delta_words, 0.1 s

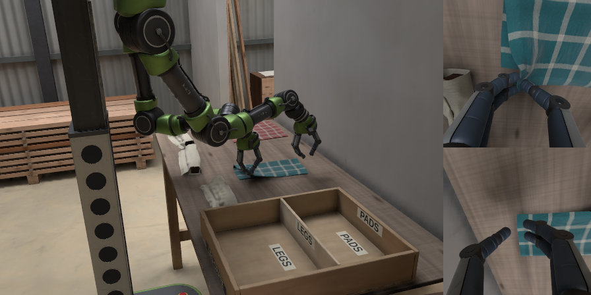R 308 592 1488, 9 100 2, -98 9 -17, 21, tips 0 -19 145, 12 18 146, -12 19 146. L 77 638 1453, 0 100 -1, 97 0 22, 0, tips 0 14 145, 12 -5 148, -12 -3 146. Base. Camera 685, -2 35 94, 100 4 0

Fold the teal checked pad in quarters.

R right 0 close 1t500500500i500501500m500500500 L left 3 up 19 away 7 tipaway 0 close 1t500491497i500510495m500506497 B500500500
